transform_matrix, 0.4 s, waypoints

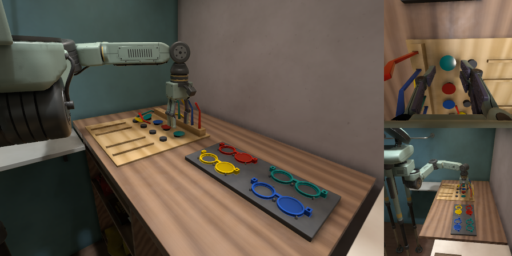R 667 153 872, 0 0 -100, -100 9 0, 55. Base. Camera 207 -403 1135, 64 67 -37, 73 -68 3
matrix: -0.088 -0.996 -0.003 0.667 -0.996 0.088 -0.002 0.153 0.002 0.002 -1.000 0.872; gripper: 0.055
base: 0.000 0.000 0.000

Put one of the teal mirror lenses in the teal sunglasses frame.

matrix: -0.091 -0.996 0.001 0.666 -0.996 0.091 0.003 0.152 -0.003 0.000 -1.000 0.837
